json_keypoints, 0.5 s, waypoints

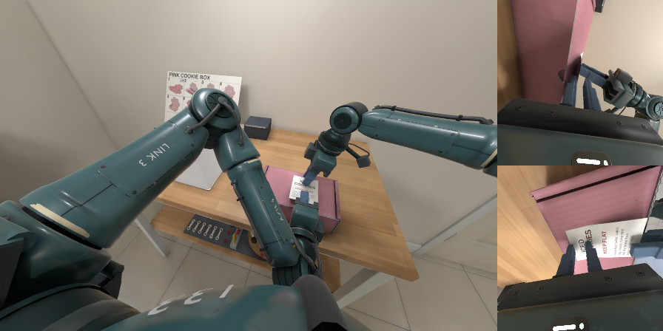R 513 -28 88, 2 21 -98, -100 3 -1, 20. L 422 -22 95, 98 -2 -19, 19 0 98, 13. Base. Head 19 40. Camera 109 27 446, 73 24 -64, 32 -95 0
{"right": {"points": [510.5, -53.3, 204.9, 532.9, -28.7, 87.9, 492.5, -27.5, 87.4]}, "left": {"points": [304.6, -19.1, 117.6, 425.5, -22.0, 110.8, 419.2, -22.0, 78.4]}, "base": [0.0, 0.0, 0.000], "head": [0.324, 0.700]}

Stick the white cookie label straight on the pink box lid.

{"right": {"points": [511.2, -53.3, 201.6, 533.5, -28.6, 84.6, 493.1, -27.5, 84.1]}, "left": {"points": [271.2, -19.5, 122.0, 392.1, -21.6, 115.1, 385.8, -21.7, 82.7]}, "base": [-0.3, 0.0, 0.000]}
